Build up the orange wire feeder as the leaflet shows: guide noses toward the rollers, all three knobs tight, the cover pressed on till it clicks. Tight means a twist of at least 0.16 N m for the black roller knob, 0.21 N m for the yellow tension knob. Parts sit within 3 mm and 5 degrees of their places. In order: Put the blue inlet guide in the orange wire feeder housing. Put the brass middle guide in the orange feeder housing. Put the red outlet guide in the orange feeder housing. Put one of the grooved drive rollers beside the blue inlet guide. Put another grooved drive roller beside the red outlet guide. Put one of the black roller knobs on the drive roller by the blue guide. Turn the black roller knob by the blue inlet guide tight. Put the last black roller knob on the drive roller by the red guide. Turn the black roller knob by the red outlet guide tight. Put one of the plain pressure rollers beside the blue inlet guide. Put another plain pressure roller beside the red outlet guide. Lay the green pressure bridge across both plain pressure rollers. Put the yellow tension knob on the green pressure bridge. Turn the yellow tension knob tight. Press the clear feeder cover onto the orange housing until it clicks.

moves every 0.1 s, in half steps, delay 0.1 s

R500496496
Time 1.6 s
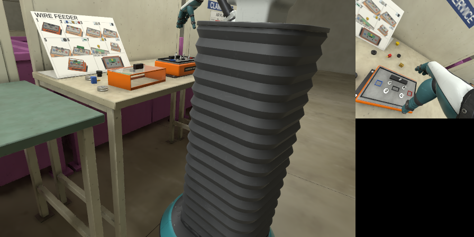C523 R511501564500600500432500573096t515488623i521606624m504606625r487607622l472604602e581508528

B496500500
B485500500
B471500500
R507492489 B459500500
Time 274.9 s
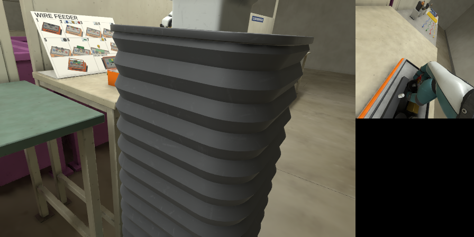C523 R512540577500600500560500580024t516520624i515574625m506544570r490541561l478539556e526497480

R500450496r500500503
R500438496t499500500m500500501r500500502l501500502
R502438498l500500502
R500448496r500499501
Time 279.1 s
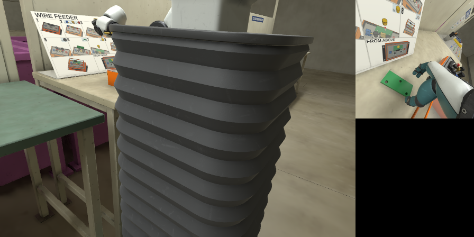C523 R438546521500600500518500598064t515507625i523587626m506587625r490540566l479539560e490511441

hold
hold
R498516496
R498536496
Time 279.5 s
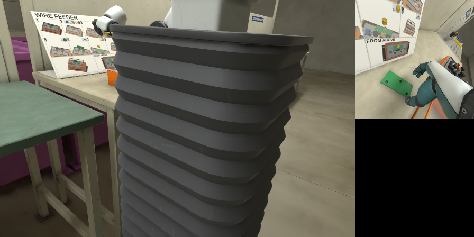C523 R438547521500600500518500598064t515507625i523587626m506587625r490540566l479539560e490511441

R498546496
R498542498
R500534496
R502522496
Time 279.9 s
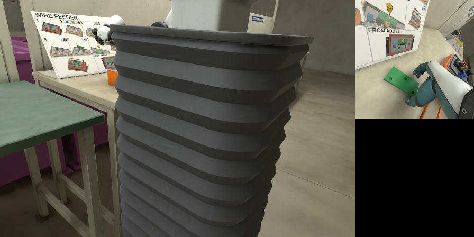C523 R437557521500600500518500598064t515507625i523587626m506587625r490540566l479539560e491512440

R500510498
R500500498
hold
hold
hold
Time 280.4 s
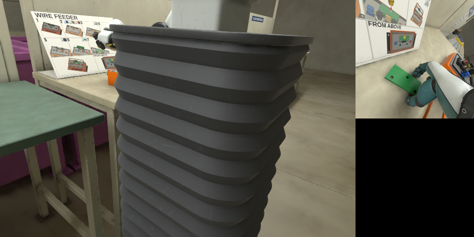C523 R438559521500600500518500598064t515507625i523587626m506586625r490540566l479539560e492512440

Rt500504500i500496500m500495500
hold
Rt500504500i500496500m500495500
Rt500504500i500496500m500495500
Rt500504500i500496500m500495500
